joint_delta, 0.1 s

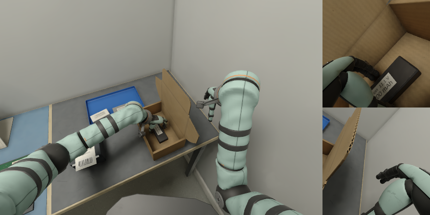R joints 29 -7 -5 125 48 -149 67, 447 -136 246, 0 0 -100, 100 0 0, 81, tips 13 -10 103, 18 89 104, 3 90 105. L joints 38 27 -47 81 70 -60 -2, 479 54 21, 0 0 -100, -50 86 0, 59, tips 13 -3 105, 18 -75 106, 4 -75 106. Torso joints 314. Base. Camera 102 6 656, 63 5 -78, 7 -100 0

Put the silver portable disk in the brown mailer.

L523532515578525430578505t500503500i500497500m500497500 B500500500
